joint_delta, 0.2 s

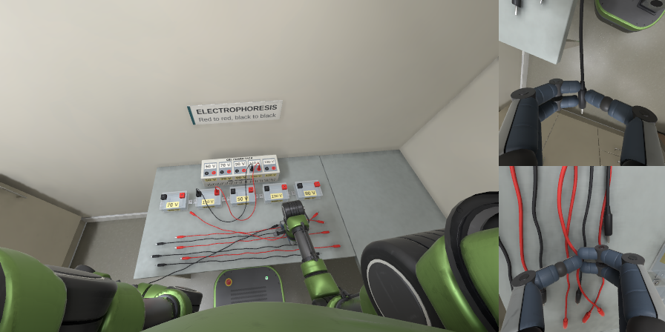R joints -4 -16 97 -4 -109 -8, 316 -208 841, 18 4 -98, 96 21 19, 0, tips 0 -8 128, 12 3 131, -12 4 131. L joints 74 -12 101 -30 -107 -62, 118 498 892, 10 3 -99, -95 -29 -10, 6, tips 0 13 128, 12 -10 131, -12 -11 131. Torso joints 797. Base. Camera 100 -6 1790, 55 -5 -84, -9 -100 0

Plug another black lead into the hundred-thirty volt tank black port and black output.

R495509476499498507501t500497500i500505499m500505499 L500500500500500500494t500498499i500502499m500502499 B500500500
